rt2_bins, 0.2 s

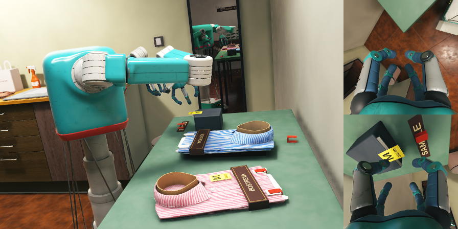R 427 -7 992, 37 14 -92, 23 94 23, 59, tips 0 -36 123, 37 0 123, 0 37 123, -37 0 123. L 383 260 990, 36 -2 -93, -50 -84 -18, 28, tips 0 21 123, 21 0 123, 0 -21 123, -21 0 123. Base. Camera -62 -1265 1302, 30 92 -27, 93 -34 -13

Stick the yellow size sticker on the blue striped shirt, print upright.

0 122 127 122 93 123 149 178 128 134 128 122 128 128 128 122 128 134 128 128 129 128 128 128 128 128 198 128 128 128 128 128 128 128 128 128 128 128 128 128 128 127
